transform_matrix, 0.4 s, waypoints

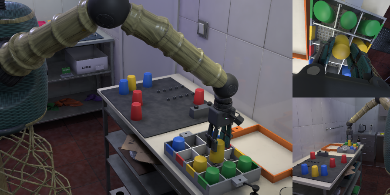R 782 -532 129, 0 0 -100, -98 -20 0, 45. Base. Camera 227 -1512 841, 25 87 -44, 96 -27 1
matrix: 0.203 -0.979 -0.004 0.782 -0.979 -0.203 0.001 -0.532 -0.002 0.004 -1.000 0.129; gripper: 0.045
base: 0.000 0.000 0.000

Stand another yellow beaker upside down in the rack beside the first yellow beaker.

matrix: 0.204 -0.979 -0.003 0.782 -0.979 -0.204 -0.001 -0.531 0.000 0.003 -1.000 0.121; gripper: 0.043
